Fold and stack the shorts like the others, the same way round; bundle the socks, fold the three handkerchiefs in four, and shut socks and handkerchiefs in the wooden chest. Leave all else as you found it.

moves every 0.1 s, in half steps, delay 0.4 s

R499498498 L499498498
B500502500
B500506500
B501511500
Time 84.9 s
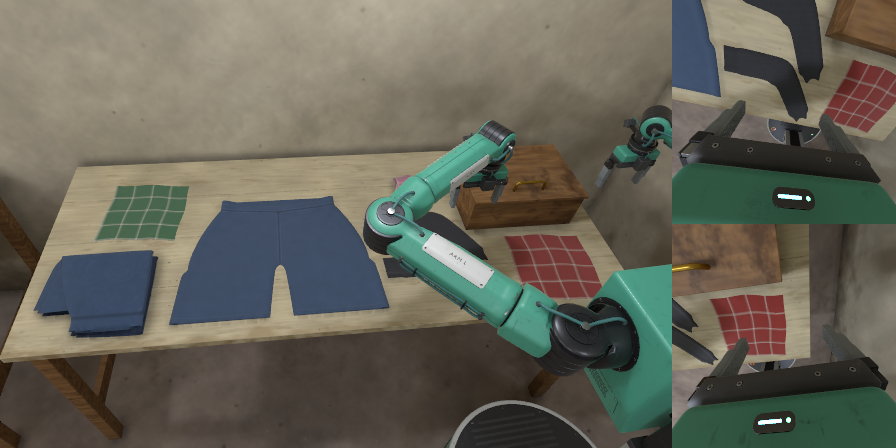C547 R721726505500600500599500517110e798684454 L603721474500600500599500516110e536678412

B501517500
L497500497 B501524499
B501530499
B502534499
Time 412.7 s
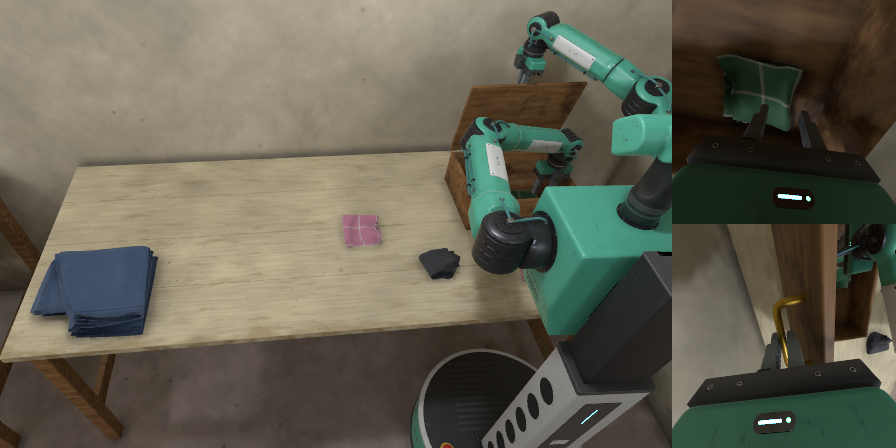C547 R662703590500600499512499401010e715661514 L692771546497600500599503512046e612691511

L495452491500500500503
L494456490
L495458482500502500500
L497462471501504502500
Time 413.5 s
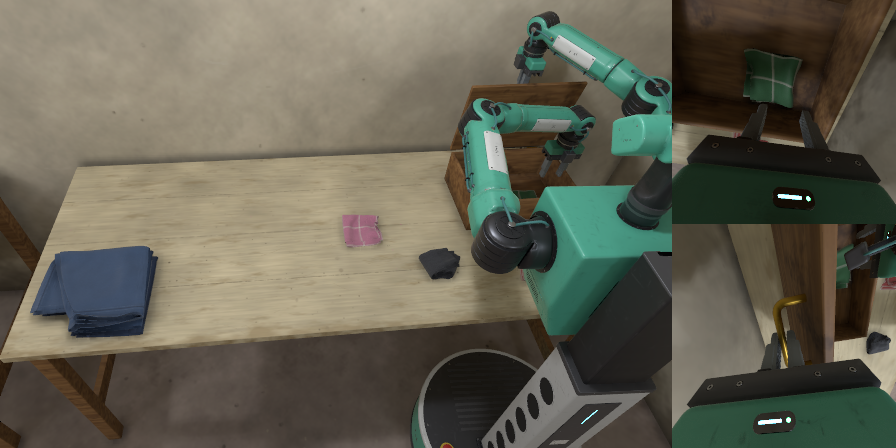C547 R662703590500600500512500401010e715661514 L691750542497600500599503511049e608679511

L499492436
L497498437500504500500
L497504435500504500500
L498508432500504500500
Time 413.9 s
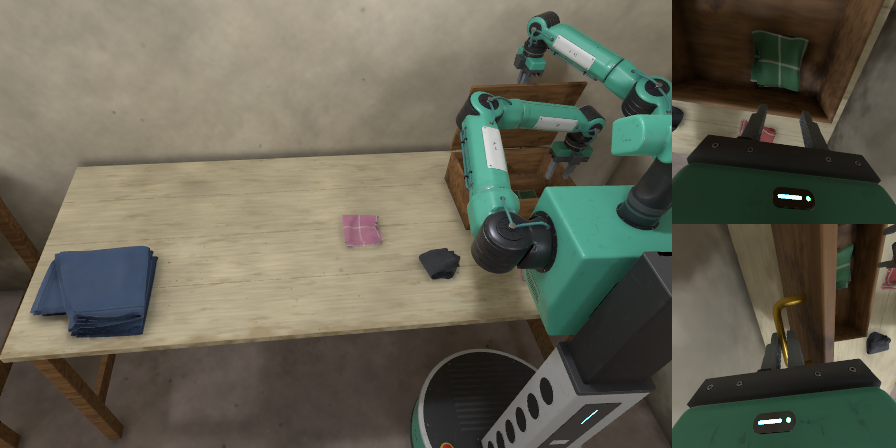C547 R662703590500600500512500401010e715661514 L690745531495600500600505508049e605674510

L498512432499506503500e502496499
L498512432
L500514432500504500500
L499516436500504500500
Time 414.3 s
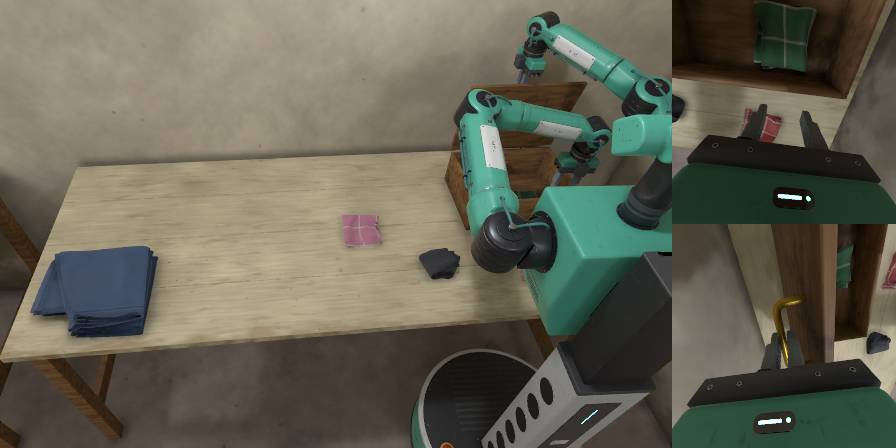C547 R662703590500600500512500401010e715661514 L689745517495600500600505505049e603672510

L499518441498506501500
L500520444
L502522448500504500500
L501524452501504502500
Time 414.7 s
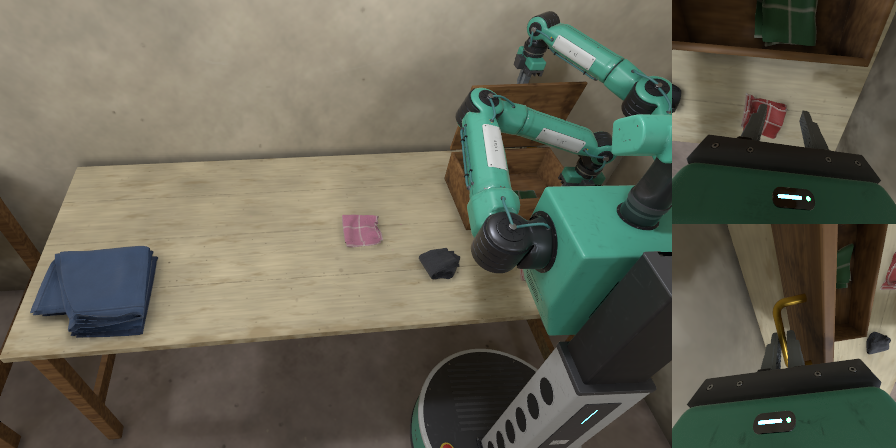C547 R662703590500600500512500401010e715661514 L689749502494600500600506501049e604671510

L500530455501504502500
L501536457500504500500
L501540459499504498500
L500546461500504500500
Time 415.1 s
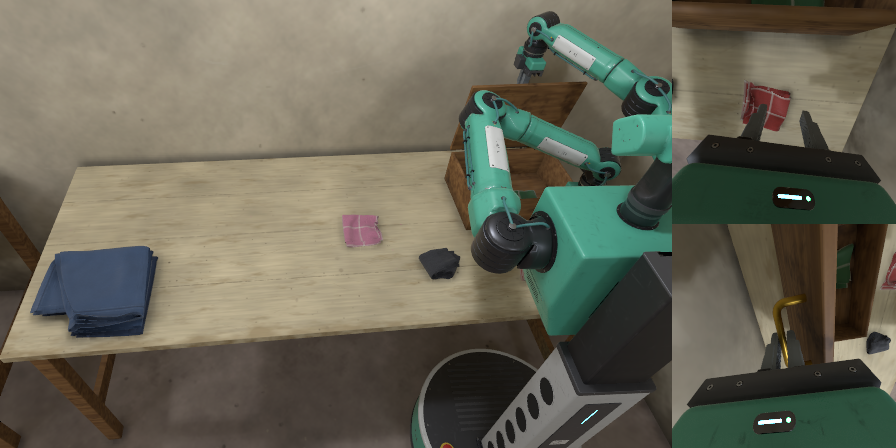C547 R662703590500600500512500401010e715661514 L689754491493600500600507498049e608673510

L502548465500504500500
L502552465500504500500
L503554469
L502554471500502500500e519530499
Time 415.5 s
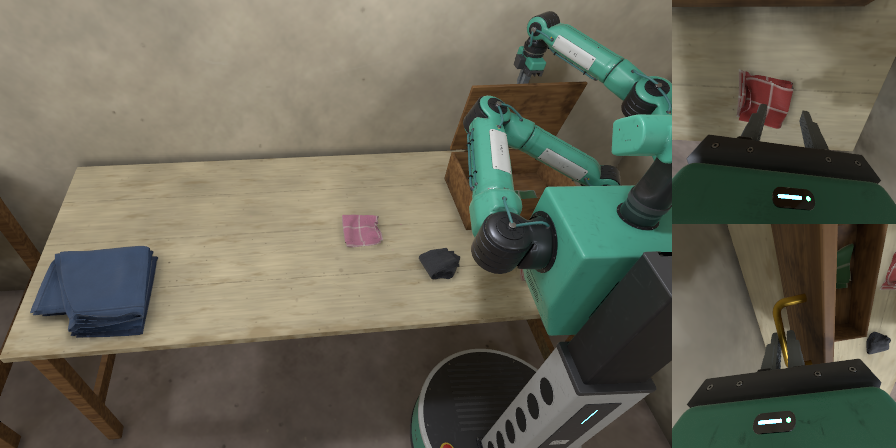C547 R662703590500600500512500401010e715661514 L689762484493600500600507495049e611676510

L502534482
hold
L499498498
hold
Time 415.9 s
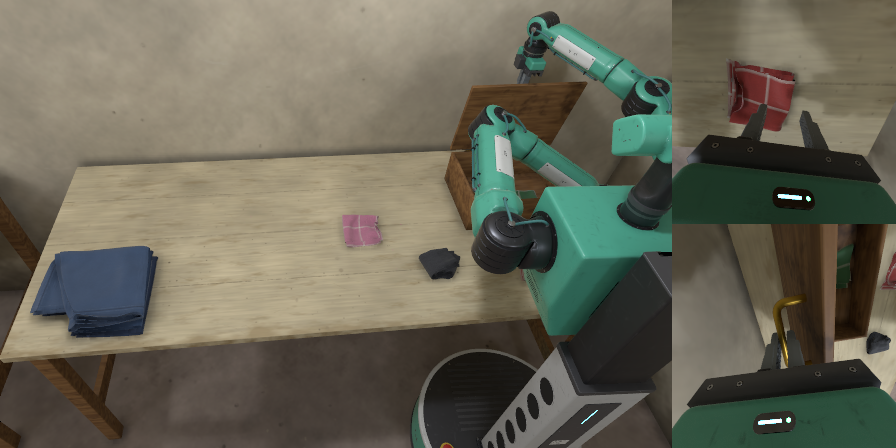C547 R662703590500600500512500401010e715661514 L690775476493600500599507492049e617685510

L499500498
L499514498
L499528496
L499532496
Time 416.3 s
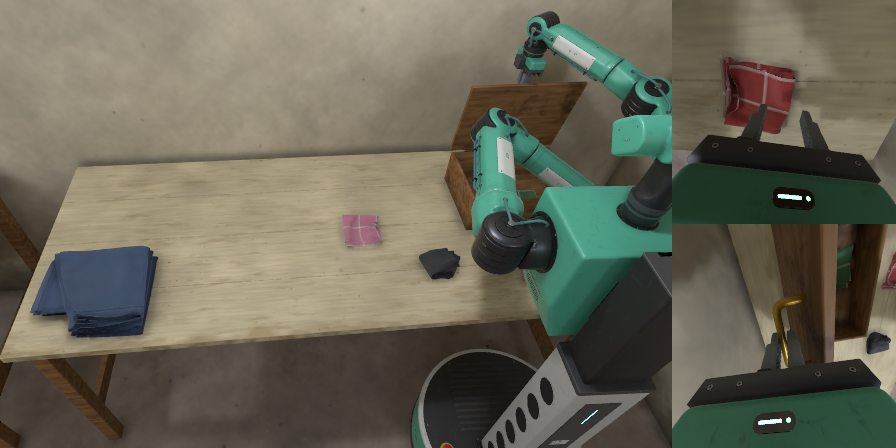C547 R662703590500600500512500401010e715661514 L690777476493600500599507492049e618685510

L499530496
L499526496
L499522498
L499520498
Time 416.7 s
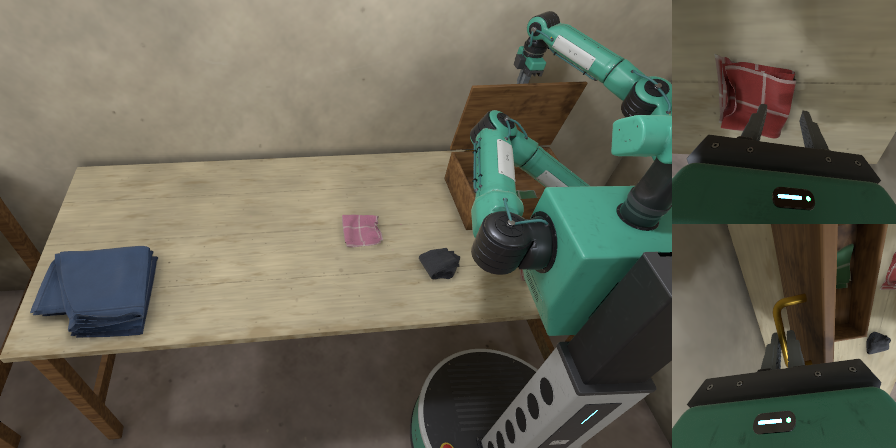C547 R662703590500600500512500401010e715661514 L690781475493600500599507492049e618687510

L500518496
L500516496
L499516498
L500512500
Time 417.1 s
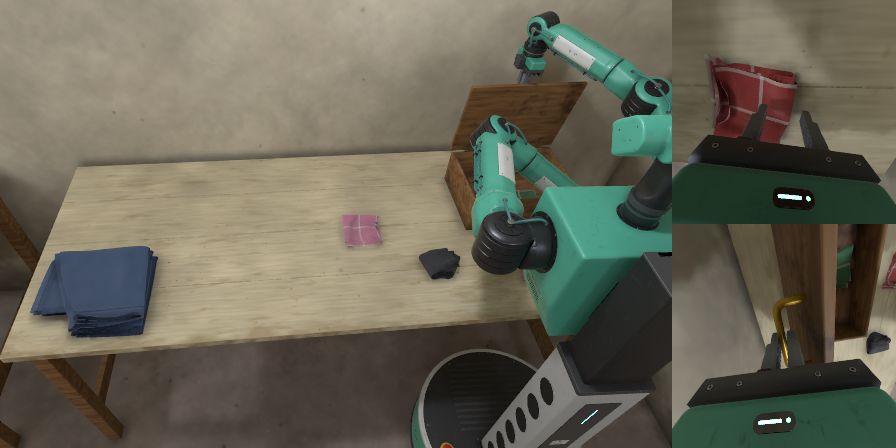C547 R662703590500600500512500401010e715661514 L690787475493600500599507492049e619691510

L499510498
hold
hold
L499502496500502500500
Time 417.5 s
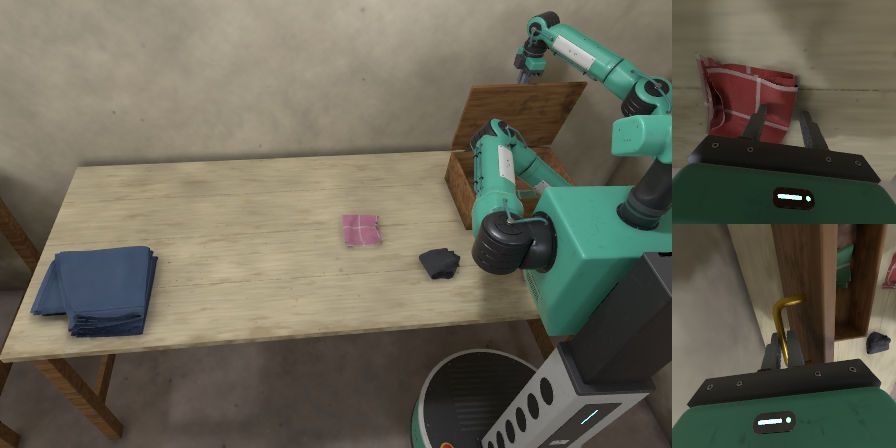C547 R662703590500600500512500401010e715661514 L690791475493600500599507492049e620694510

hold
L499502496500500500493
L495502498
L490502497499500503492
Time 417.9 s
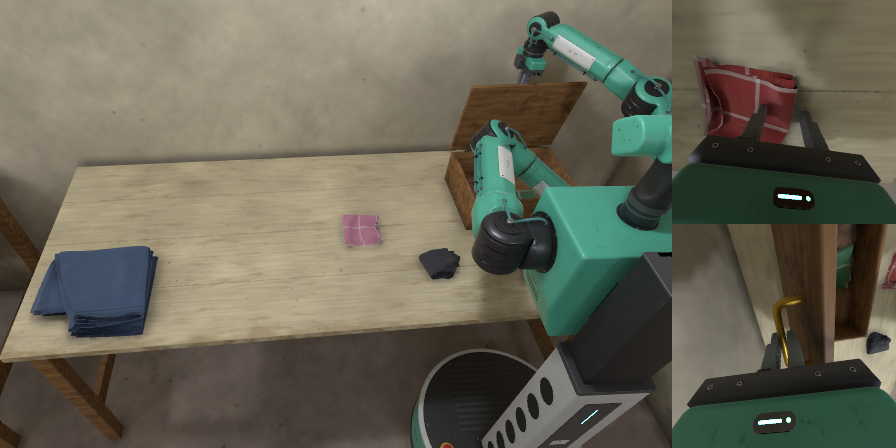C547 R662703590500600500512500401010e715661514 L690791475494600501599507492049e620695510

L487502499
L485502499501500502493
L485502499
L489502498501500502493
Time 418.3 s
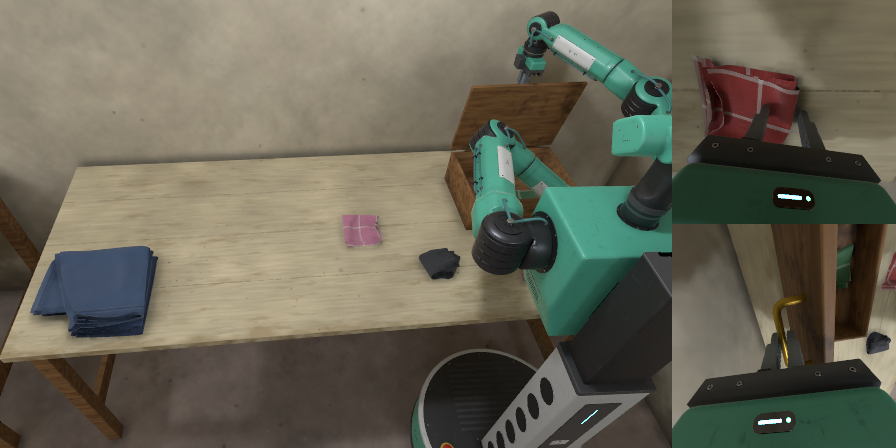C547 R662703590500600500512500401010e715661514 L689791475494600501599506492035e619695510

L491502499
L491502499500500500492
L491502499
L493502498500500500495
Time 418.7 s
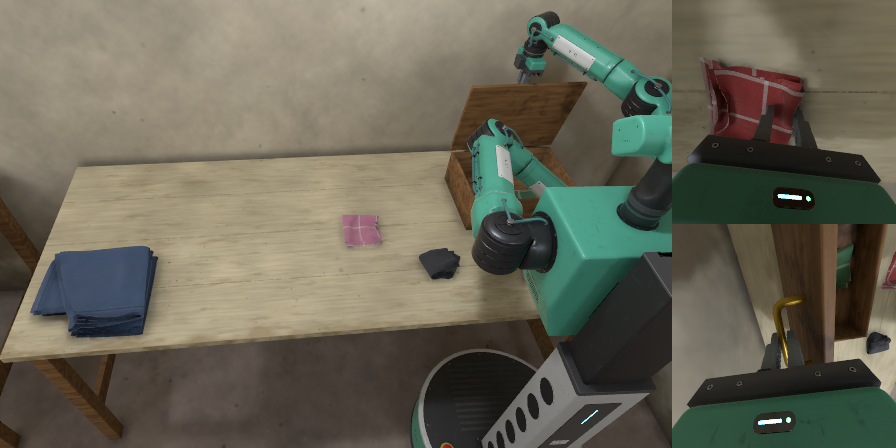C547 R662703590500600500512500401010e715661514 L687791475493600501599507492022e618694510

L493504498
hold
L495504498501500502495
L496504500501500502495
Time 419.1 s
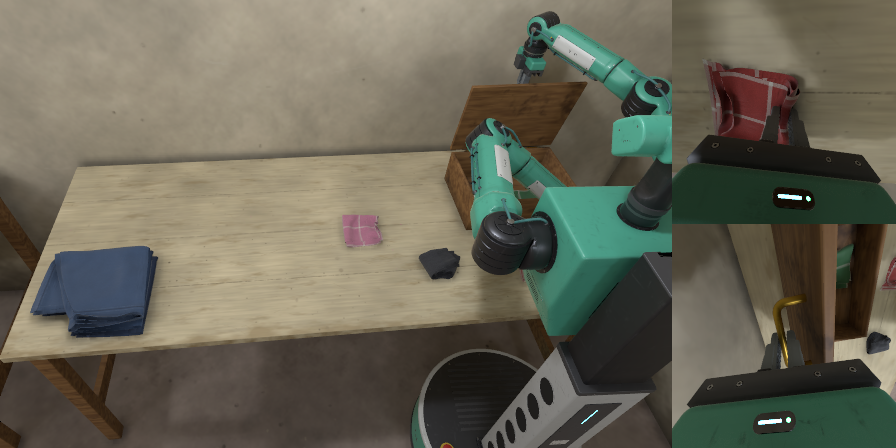C547 R662703590500600500512500401010e715661514 L686791476494600501599506492011e617694510

L496504500
hold
hold
hold
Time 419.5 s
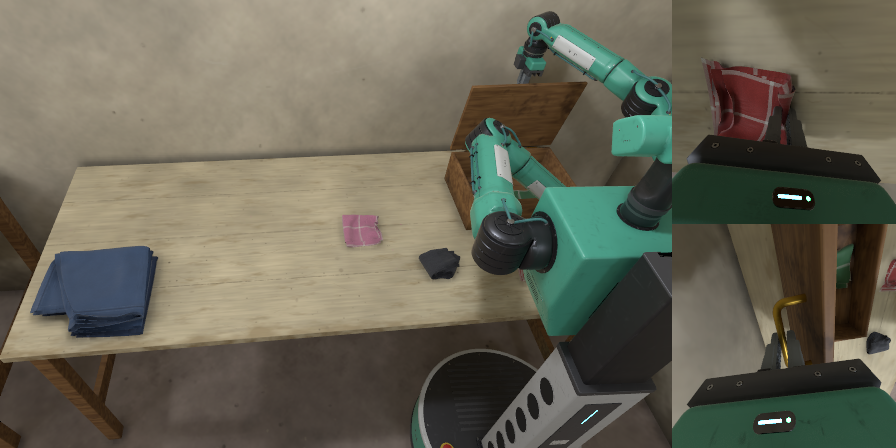C547 R662703590500600500512500401010e715661514 L685791476493600501599507491009e616694510

L496496500
L493486498
L493480498
L491476499
L491474499
L489472498
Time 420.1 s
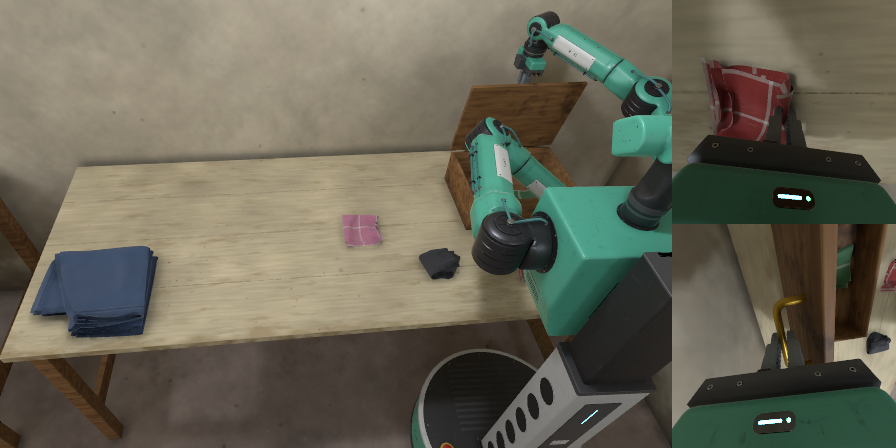C547 R662703590500600500512500401010e715661514 L684790476493600501599507491004e616693510

L487470499499498498500
L483466500
L478466500499498498500
L475464501499498498500
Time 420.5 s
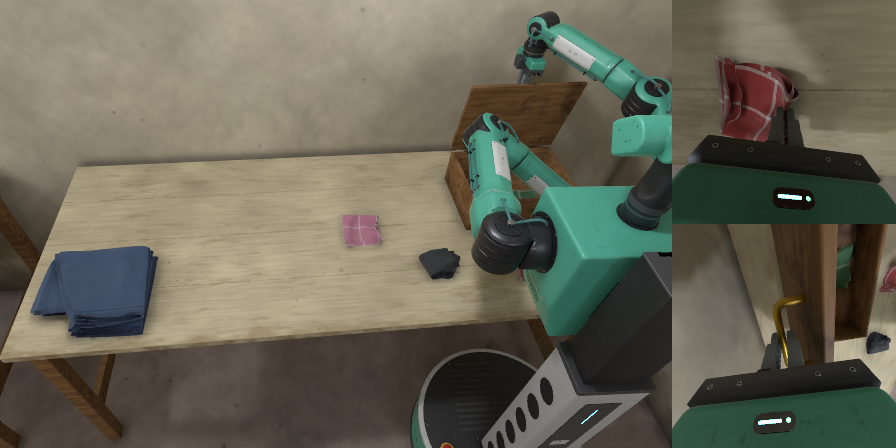C547 R662703590500600500512499401010e715661514 L683785476493600501599507491003e613689511

L473464502500500496500
L474462499500500496500
L476462499499498498500e465470498
L477462500499496498500
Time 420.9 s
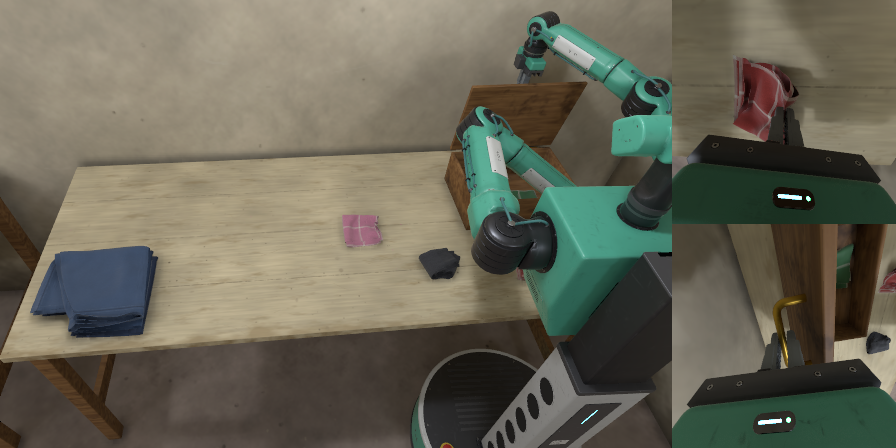C547 R662703590500600500512500401010e715661514 L679779476495600500600505493003e608685511

L477462500501496497500
L476462499501496497500
L477462500499498498500
L477460502499498498500
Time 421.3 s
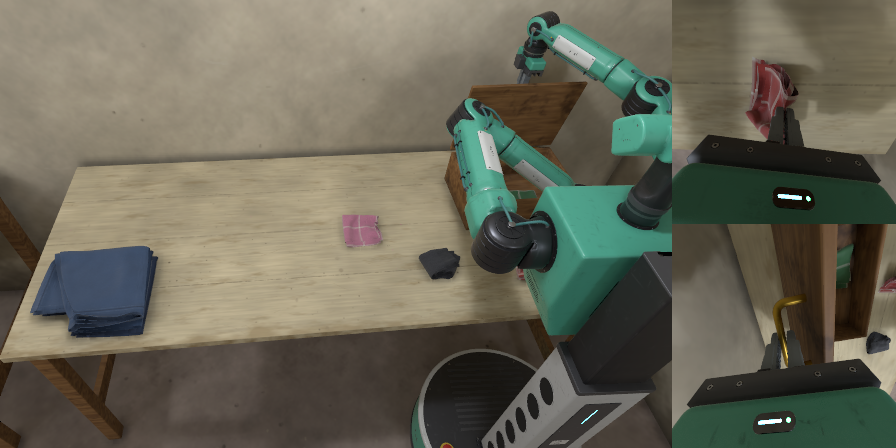C547 R662703590500600500512500401010e715661514 L673770476497600500600503494003e600679511

L478456504499496498500
L479454506500496500500
L479454508500496500500
L481454512500496500500
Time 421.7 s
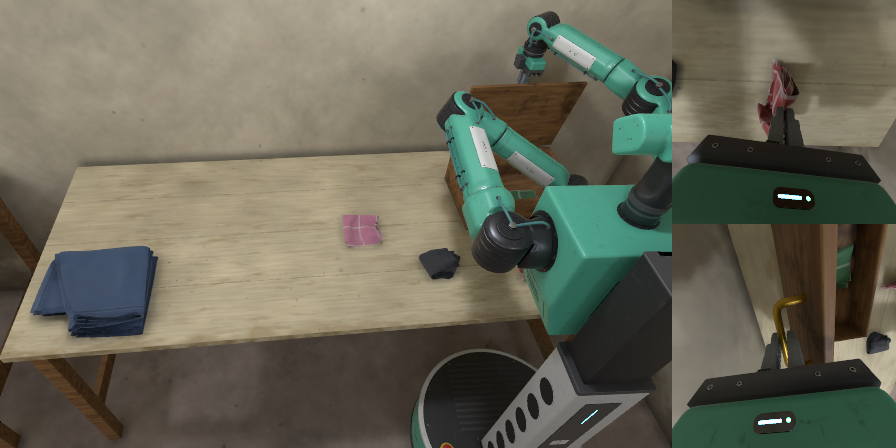C547 R662703590500600500512500401010e715660514 L668762477499600500600501496003e592674510

L480450514500494500500e461468483
L480448516
L481448518500496500500
L484450519500496500500
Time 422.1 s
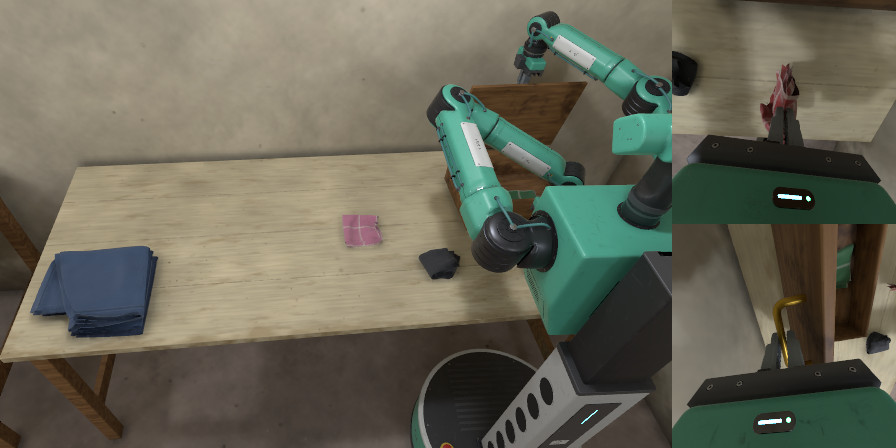C547 R662703590500600500512500401010e715660514 L663751479500600500600500500003e582666507

L490468512
L497488503501498502500
hold
hold
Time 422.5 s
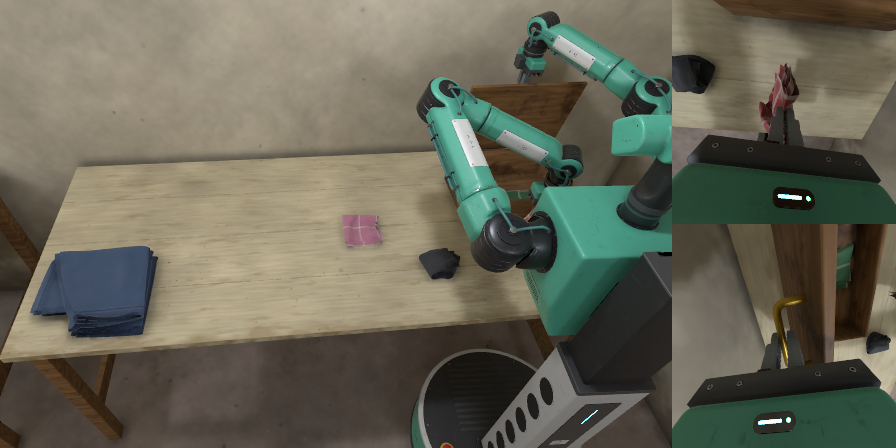C547 R662703590500600500512500401010e715661514 L659742483501600500600499503003e575661504

hold
hold
L502500495
hold
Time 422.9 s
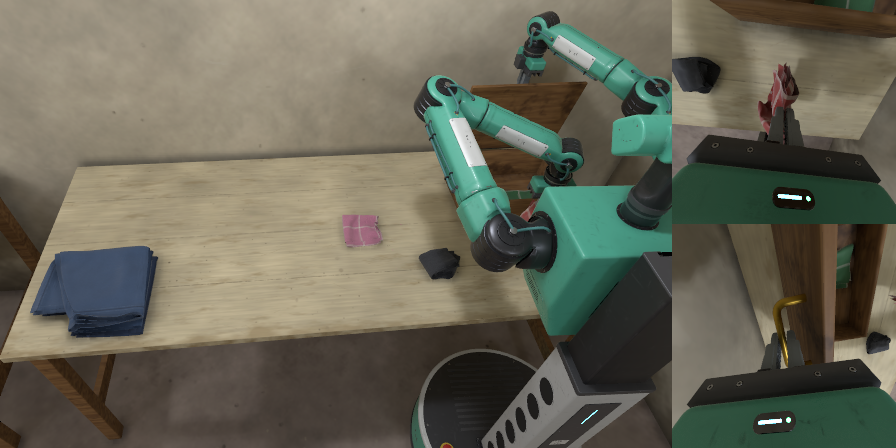C547 R662703590500600500512500401010e715661514 L659739484500600500600500504003e573659503

hold
hold
hold
hold
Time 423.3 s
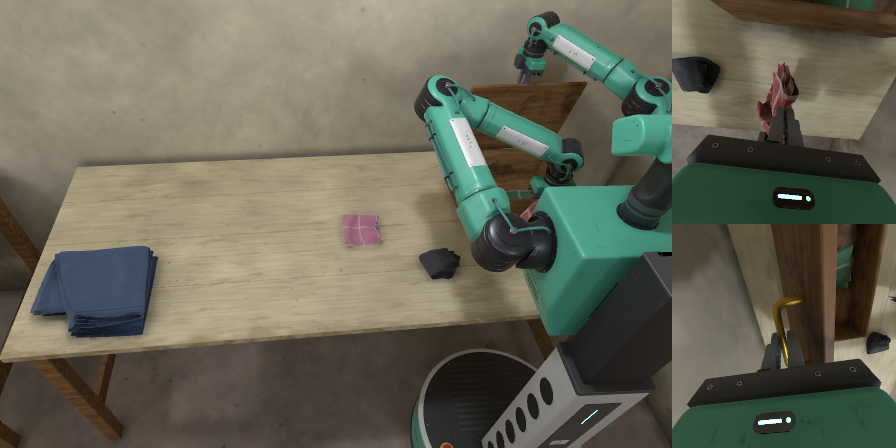C547 R662703590500600500512500401010e715661514 L659739484500600500600500504003e573659503

hold
hold
hold
hold
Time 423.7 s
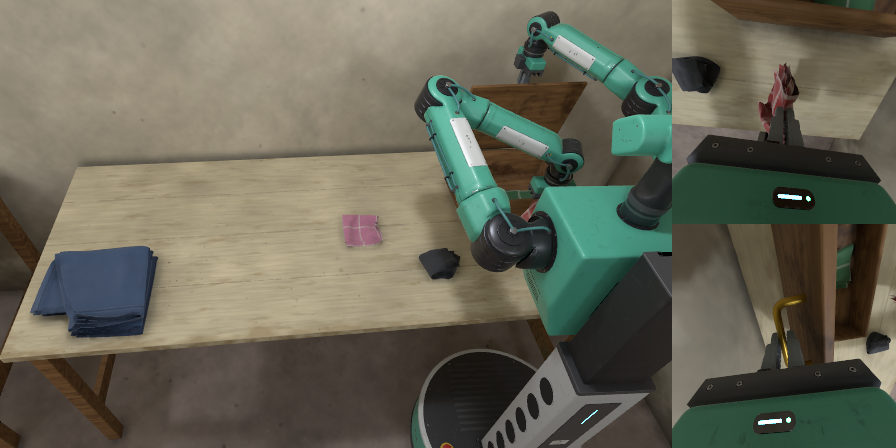C547 R662703590500600500512500401010e715661514 L659739484500600500600500504003e573659503

hold
hold
hold
hold
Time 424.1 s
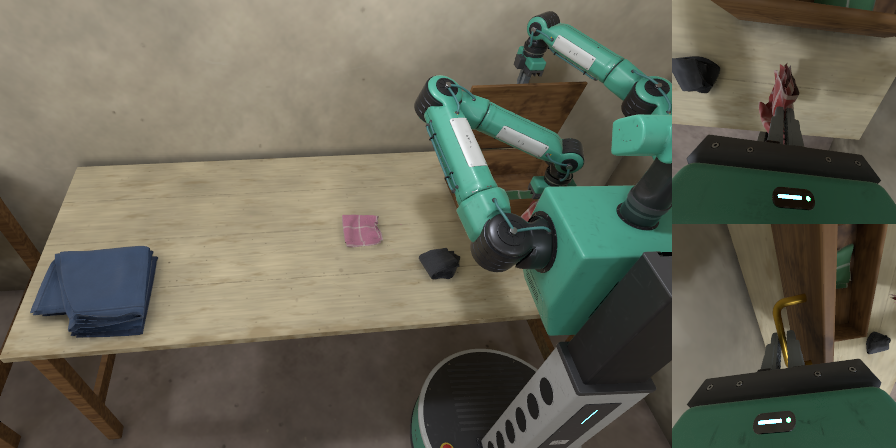C547 R662703590500600500512500401010e715661514 L659739484500600500600500504003e573659503

hold
hold
L493474515
L485450534500498500500
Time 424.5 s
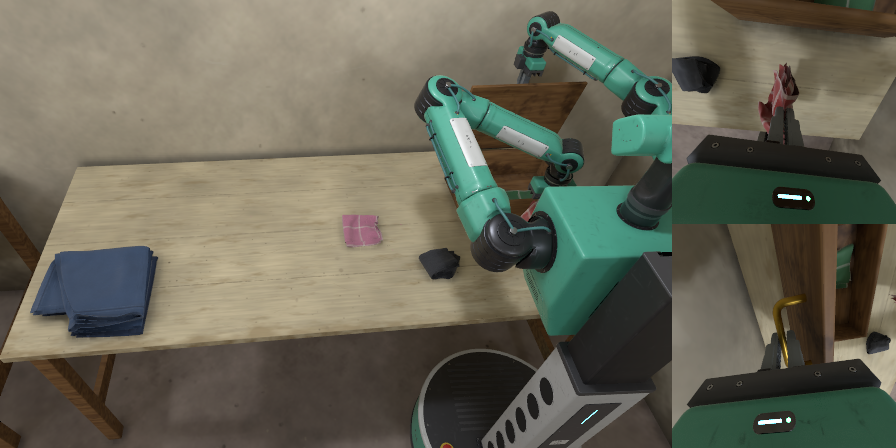C547 R662703590500600500512500401010e715661514 L659739484500600500600500504003e573659503

L479444540500496500500
L479450540500496500500e464482479
L482460541e468488484
L482472543500496500500e472498489
L481484546e476506492
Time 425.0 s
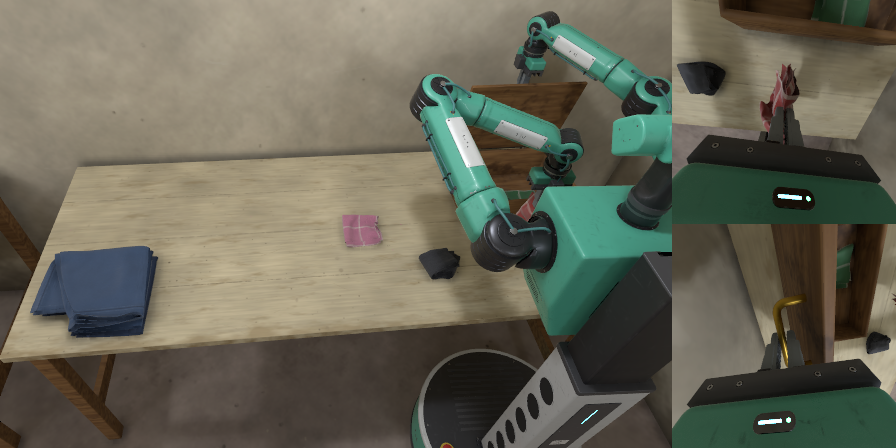C547 R662703590500600500512500401010e715661514 L657733489500600500600500505003e570657501

L480492548
L481496550500498500500
L481498552500496500500
L480496553503496501500
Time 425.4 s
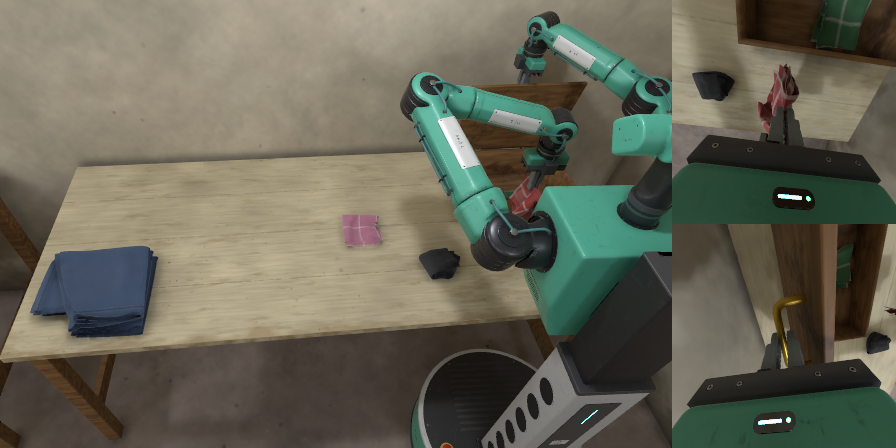C547 R662703590500600500512500401010e715661514 L652725499500600500600500508003e563654498

L480496553503496501500
L481496552e491508499
L481498552500498500500e496506500
L482498548
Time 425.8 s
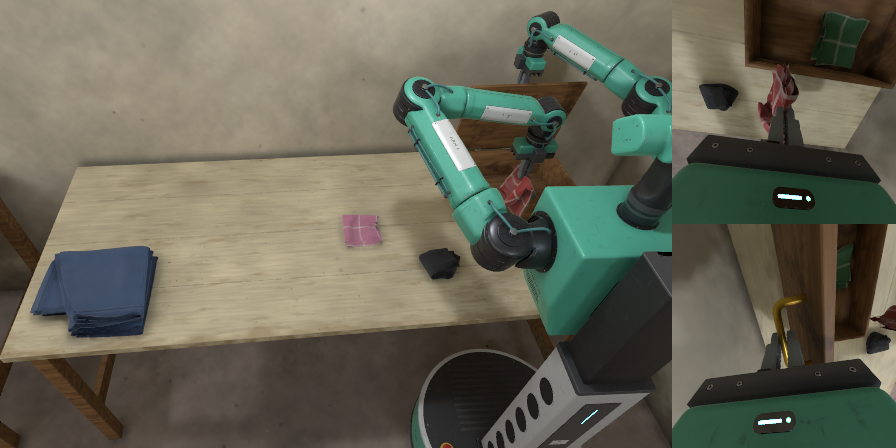C547 R662703590500600499512499401010e715661514 L647725512500600500600500510003e558657496

L483498545500498500500
L485500544
L487506544503498501500
L487512544
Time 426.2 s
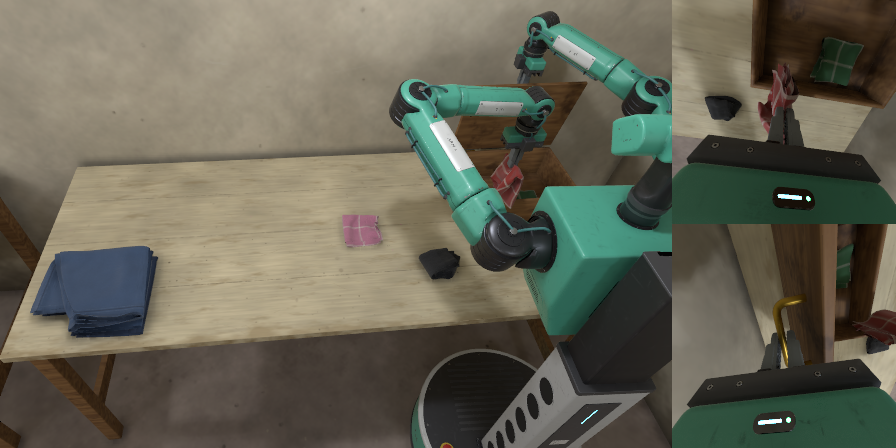C547 R662703590500600500511500401010e715661514 L643724522500600500599500511003e556658496

L487518539
L490522530
L490524519
L490530508
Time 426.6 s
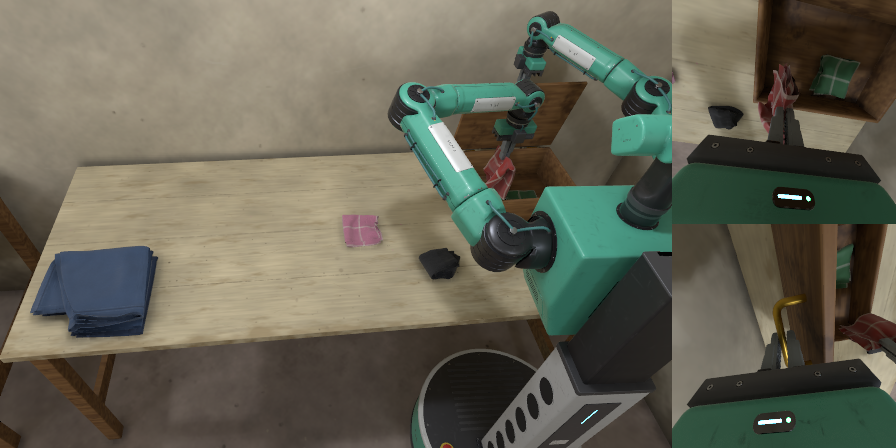C547 R662703590500600499511499401010e715661514 L640726534500600500599500513003e556661497

L491540499
L490548497e495524504
L488552496e495526504
L488550496e495528504
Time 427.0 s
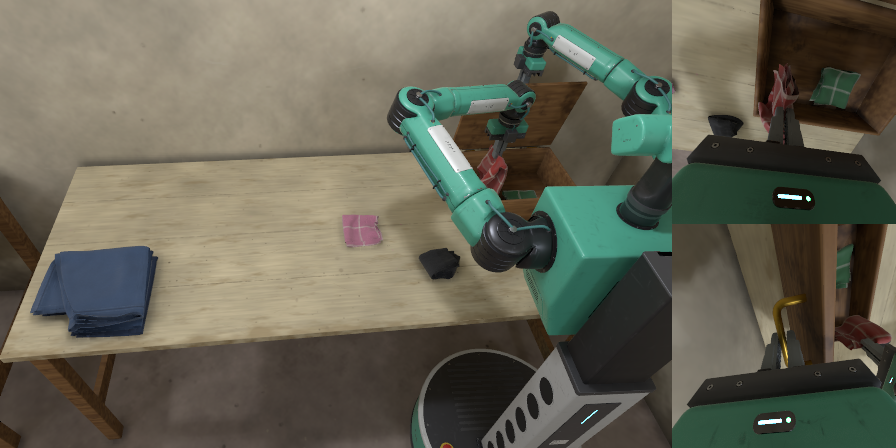C547 R662703590500600499511499401010e715661514 L637732539500600500599500513003e555665498

L490546495e494524502
L490540495
L490532495
L490526495
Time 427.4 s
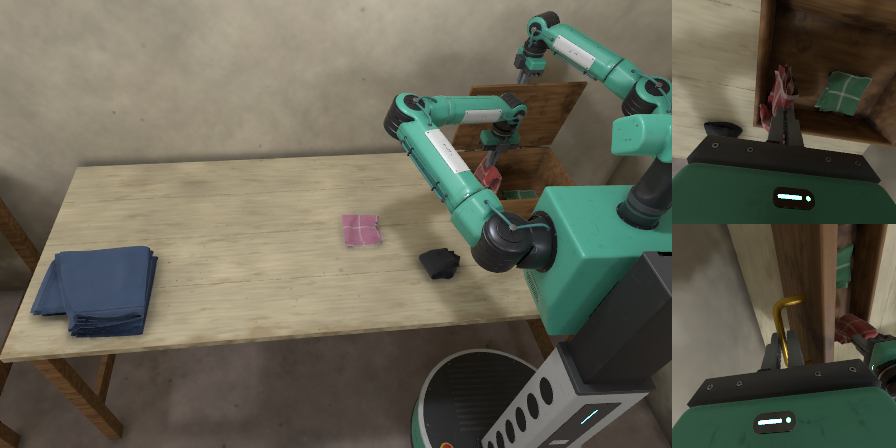C547 R662703590500600499511499401010e715661514 L635742538500600500599500513003e554669498

L492524495
L492524495
L494522496
L501522497
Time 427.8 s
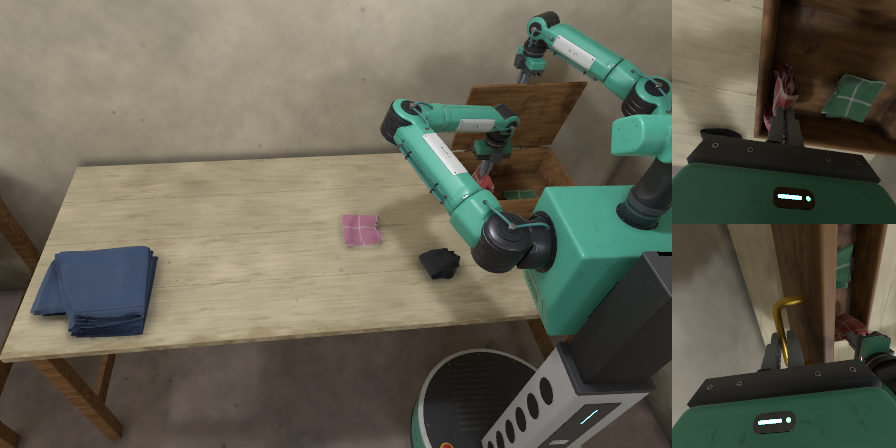C547 R662703590500600499511499401010e715661514 L632750538500600500599500513003e553673498

L507524497
L512522498
L515520499
L517518500
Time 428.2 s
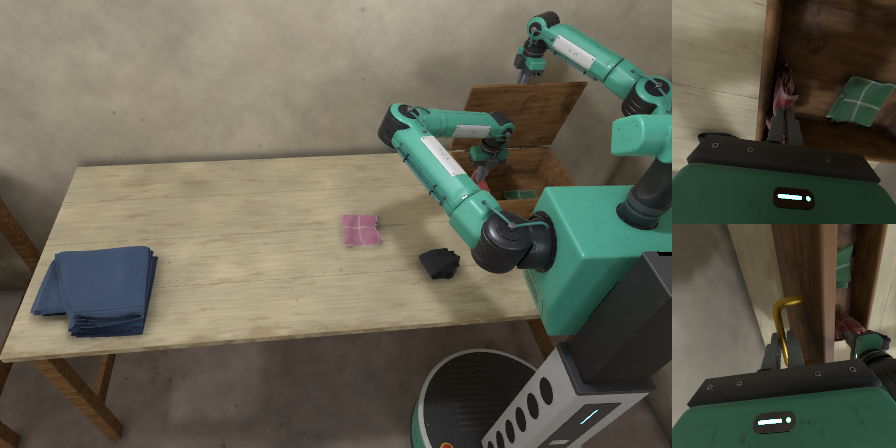C547 R662703590500600499511499401010e715661514 L631756538500600500599500513003e551676498

L519514499501500502500
L519512499499500503500
L520512501499500503500
L522512500501500502500
